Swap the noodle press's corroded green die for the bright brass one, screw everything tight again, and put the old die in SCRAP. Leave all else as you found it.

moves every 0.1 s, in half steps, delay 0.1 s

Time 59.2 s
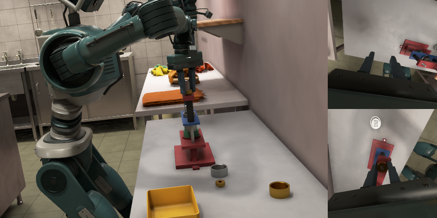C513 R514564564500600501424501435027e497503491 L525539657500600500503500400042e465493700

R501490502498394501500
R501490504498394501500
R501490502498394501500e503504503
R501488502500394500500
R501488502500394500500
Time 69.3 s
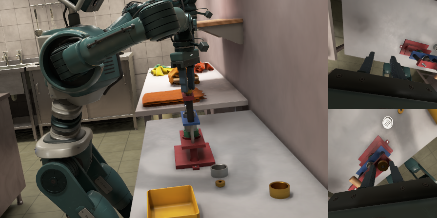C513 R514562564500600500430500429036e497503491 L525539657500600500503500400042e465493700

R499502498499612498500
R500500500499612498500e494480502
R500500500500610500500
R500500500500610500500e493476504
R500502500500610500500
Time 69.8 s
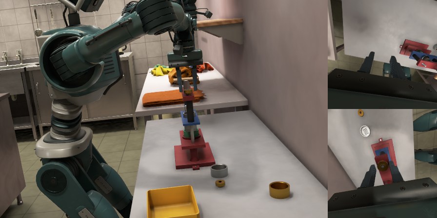C513 R514563564500600500403500525036e496498492 L525538657500600500503500400042e465493700

R500500500499610498500
R500500500499610498500
R500500500500610500500e491476507
R500502500500612500500
R500500500499612498500
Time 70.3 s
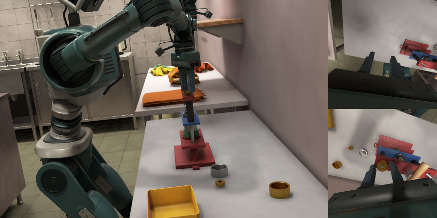C513 R514563564500600500472500596036e494492494 L525539657500600500503500400042e465493700

R500500500499610498500
R500500500500610500500e489472511
R500502500500610500500
R500500500499610498500
R500500500500610500500
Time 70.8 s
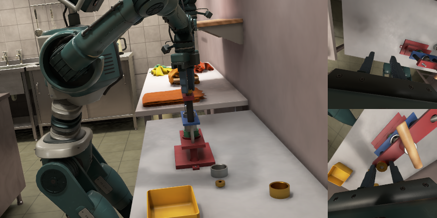C513 R514563564500600500568500573036e491485497 L525539657500600500503500400042e465493700

R500500500500610500500
R500502500500586500500e487474514
R500500500500542500500
hold
hold
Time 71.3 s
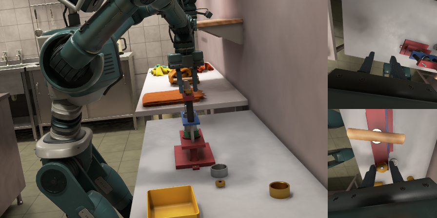C513 R514563564500600500599500512036e489481499 L525539657500600500503500400042e465493700

R500500500500500500464
hold
hold
hold
R502500499499474498500
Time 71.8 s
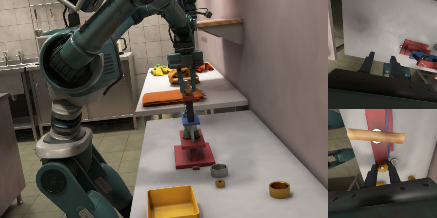C513 R513563564499600500599501512027e489481499 L525538657500600500503500400042e465493700

R502500499500430500500
R502500499500400500500
R502498501502390499500
R502498501502390499500
R502498501500390500500
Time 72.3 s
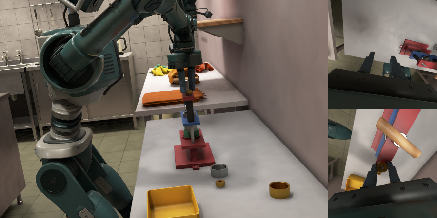C513 R513563564500600500565500576027e492488496 L525539657500600500503500400042e465493700

R502498501500390500500e510522491
R502498501501388502500
R502496501501388502500
R502496501500390500500e507520494
R502496501500390500500
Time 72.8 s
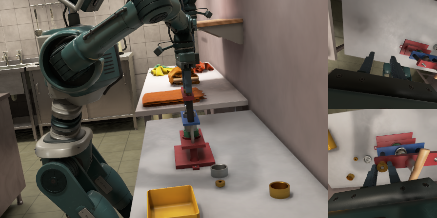C513 R513563564500600500468500595027e495494493 L525539657500600500503500400042e465493700

R502496501500388500500
R502496501500388500500
R502494501501388502500e505516496
R502494501501390502500
R503494503500390500500
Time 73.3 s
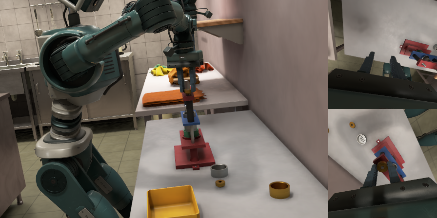C513 R514563564500600500402500520027e496500492 L525538657500600500503500400042e465493700

R501494504501388502500
R501494504501388502500e503512497
R501492502501390502500
R501492502501390502500
R501492502501388502500
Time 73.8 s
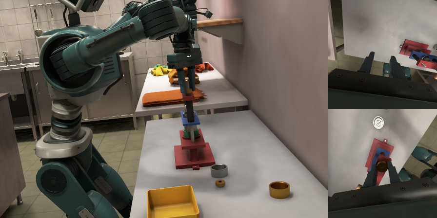C513 R514563564501600500432501426027e498505491 L525539657500600500503500400042e465493700

R501492502501388502500e502508501
R501492502499390502500
R501490502498390501500
R501490502498390501500
R501490502498390501500
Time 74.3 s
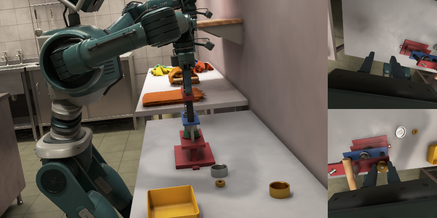C513 R514563564500600501529501404027e499509490 L525539657500600500503500400042e465493700

R501490502498388501500e503504503
R501490502500388500500
R501490502500414500500
R501490502500458500500
hold
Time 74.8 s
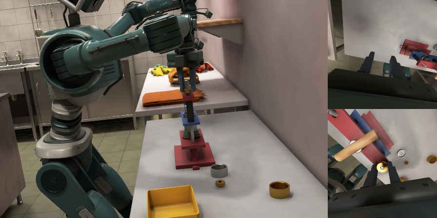C513 R514563564500600500593500463027e499512491 L525539657500600500503500400042e465493700

hold
R501490502500500500510
R501490502500500500508
R501492502
hold
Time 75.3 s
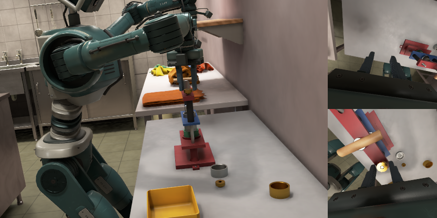C513 R514561564500600500594500465035e499511491 L525538657500600500503500400042e465493700

R499502498500508500500
R499502498500546500500
R500502500500588500500
R500500500500608500500e496482501
R500500500500610500500
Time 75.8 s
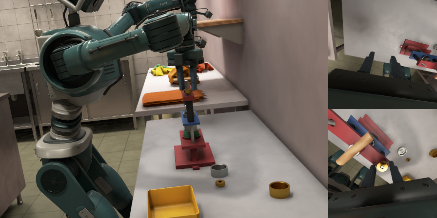C513 R514562564500600500570500428035e499509491 L525539657500600500503500400042e465493700

R498502501500610500500
R500502500500610500500
R500500500500612500500e496482501
R500500500500612500500
R498500501500610500500
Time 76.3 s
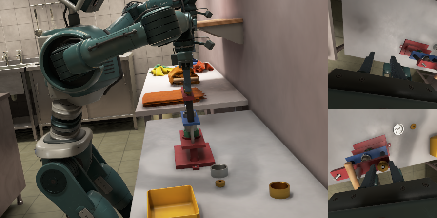C513 R514562564500600500473500404035e498505491 L525538657500600500503500400042e465493700

R500502500500610500500e494480502
R500502500499610498500
R500500500499610498500
R500500500500612500500
R499500498500612500500
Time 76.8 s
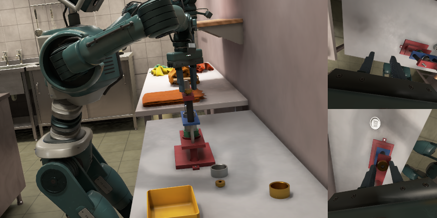C513 R514562565500600500404500473035e497501492 L525539657500600500503500400042e465493700

R500500500500610500500e493478504
R500500500500610500500
R500500500500610500500
R500502500499610498500
R500502500499612498500e491474507
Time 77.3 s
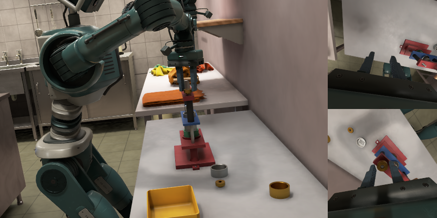C513 R514562564500600500428500569035e495496493 L525539657500600500503500400042e465493700

R500500500500612500500
R500500500500610500500
R500500500500610500500
R500500500499610498500e490472509
R500500500499612498500
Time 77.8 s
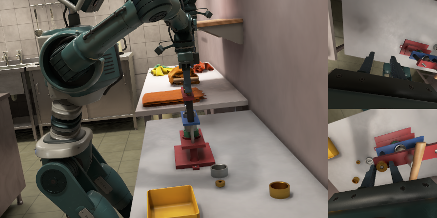C513 R514563564500600500523500597035e493489495 L525539657500600500503500400042e465493700

R500502500500610500500
R499502498500610500500e487472512
R501500498500610500500
R500500500500604500500
R500500500500566500500
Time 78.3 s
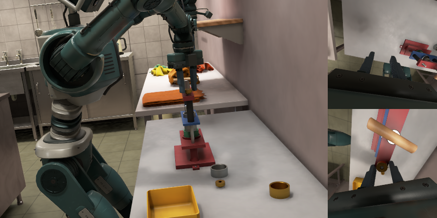C513 R514563564500600500595500531035e490482498 L525539657500600500503500400042e465493700

R500500500
hold
R500500500500500500465
hold
hold
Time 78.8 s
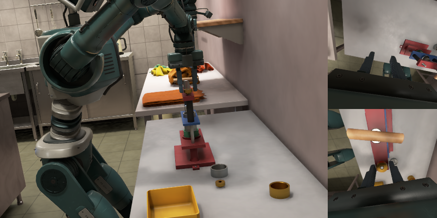C513 R514563564500600500599500511028e489481498 L525539657500600500503500400042e465493700

hold
R502500501499492498500
R502500501500454500500
R502498501500412500500
R502498501502392499500e511524487
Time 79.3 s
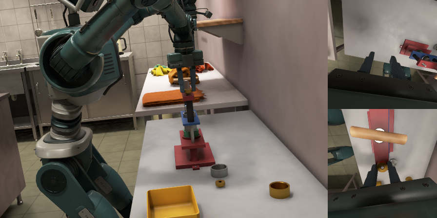C513 R513563564500600500594500534027e491484497 L525538657500600500503500400042e465493700

R502498501502388499500
R502498501500388500500
R502498501500388500500
R502496501501388502500
R502496501501388502500e508522492
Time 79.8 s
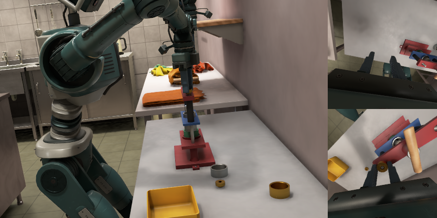C513 R514563564500600500520500598027e494491494 L525538657500600500503500400042e465493700

R501496502500388500500
R501496502502388499500
R502496501502388499500
R502494501500388500500e505516495
R502494501501388502500
